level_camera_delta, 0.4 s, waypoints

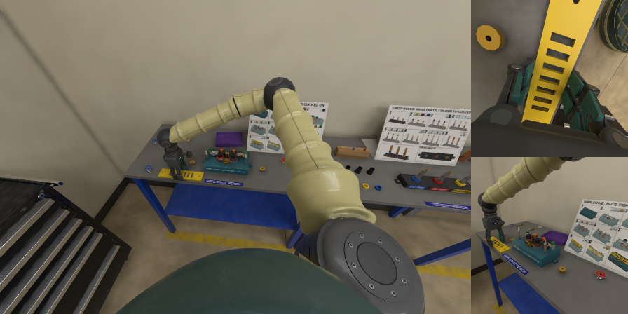R -289 686 568, 1 100 0, -13 0 -99, 54. Base. Head -35 45. Camera 704, 0 71 71, 100 0 0

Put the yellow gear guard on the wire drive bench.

R501503500499500500515 B500500500
